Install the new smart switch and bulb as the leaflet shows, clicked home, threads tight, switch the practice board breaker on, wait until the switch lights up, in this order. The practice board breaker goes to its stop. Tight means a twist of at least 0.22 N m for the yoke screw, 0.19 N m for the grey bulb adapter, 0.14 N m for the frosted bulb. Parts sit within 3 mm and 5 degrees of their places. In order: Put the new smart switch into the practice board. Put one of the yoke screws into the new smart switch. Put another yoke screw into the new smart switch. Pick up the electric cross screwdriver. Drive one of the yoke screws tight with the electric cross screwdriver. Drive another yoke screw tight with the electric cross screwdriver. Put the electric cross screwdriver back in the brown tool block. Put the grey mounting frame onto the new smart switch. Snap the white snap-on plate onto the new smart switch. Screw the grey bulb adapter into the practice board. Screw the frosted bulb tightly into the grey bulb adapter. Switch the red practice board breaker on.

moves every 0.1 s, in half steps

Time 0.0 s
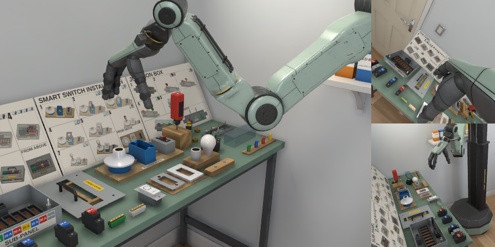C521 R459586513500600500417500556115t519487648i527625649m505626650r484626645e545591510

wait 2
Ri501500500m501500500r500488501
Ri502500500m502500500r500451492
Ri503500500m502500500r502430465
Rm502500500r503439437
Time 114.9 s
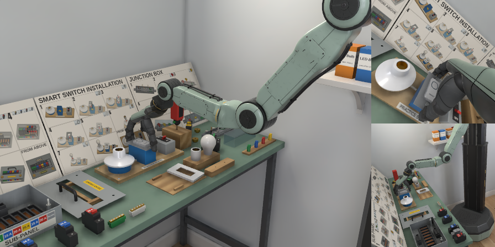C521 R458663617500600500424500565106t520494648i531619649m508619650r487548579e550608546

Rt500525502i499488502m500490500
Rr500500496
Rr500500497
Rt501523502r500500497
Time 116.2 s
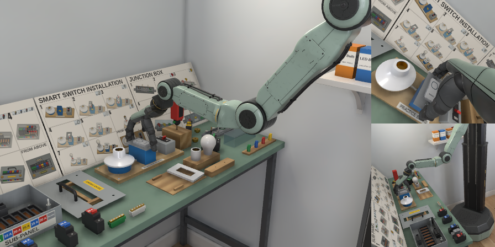C521 R458663617500600500424500565105t520495649i531618650m508619650r487551568e550608546

R500486500t500506501i500497501m500498500r500500501
R500460500t500499500i500501500m500501500
R506436496r500499501
R536452477t500496500i500503500m500503500r500499502
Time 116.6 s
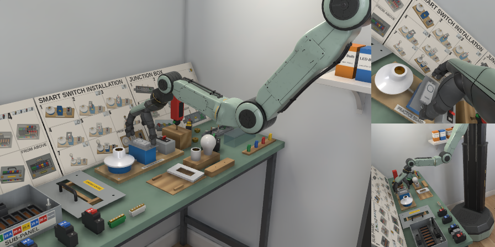C521 R458655617499600501424499565104t519495649i531618650m508619650r487550569e550608546

R567480457t500494499i500504500m500505500r500498506
R587496446498502499500t500493499i500505500m500506500r500499507
R593500440i500504499r500499507
R597506437r500500505
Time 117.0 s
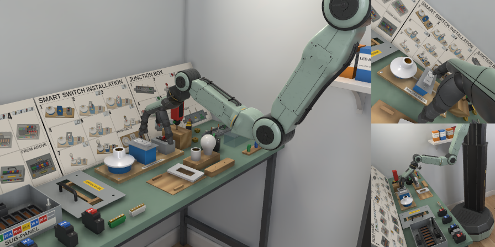C521 R472651608498600501425498566115t519489648i531624650m509624650r487549575e564618535

R596508439497502497500r500500504
R588520442
R579534449
R557552464
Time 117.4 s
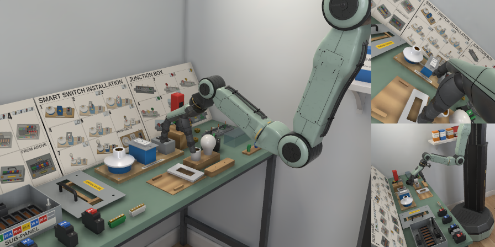C521 R494655594499600501426499567115t519487647i531621650m509625650r487549579e580625522

R536564478
R516566489
R506558496
R503534497
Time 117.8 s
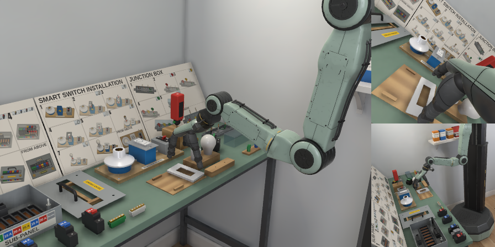C521 R498668592500600500426500567115t519487647i531621651m509626650r487549579e586626517

hold
R500500500
hold
R500500500
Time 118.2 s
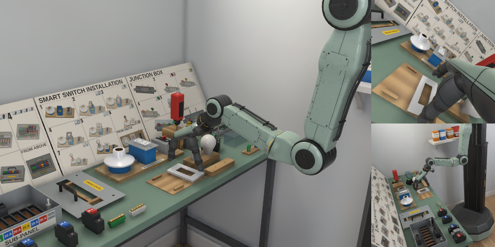C521 R499669591500600500426500567115t519487647i531621651m509626650r487549579e586626517

R501504498504496502500
R503506497505490504500
R505508498504486506500
R505508498504486506500
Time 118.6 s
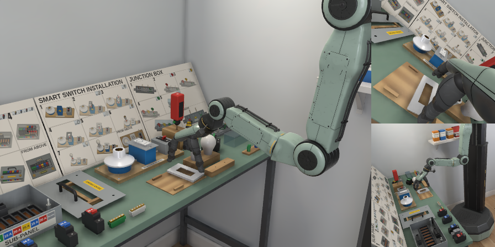C521 R499670591497600502421496562115t519487647i531621651m509626650r487549579e588626515

R503506497503492503500
R501504498
R500516500
R499532502
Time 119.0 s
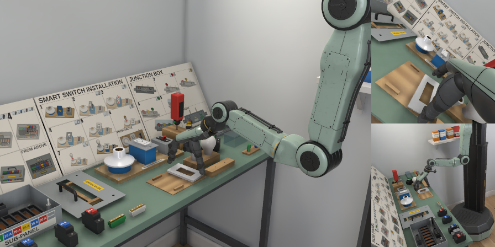C521 R499673591496600504419494559115t519487647i531621651m509626650r487549579e589626514

R499534502
R499528502
R500518500
Ri500504499
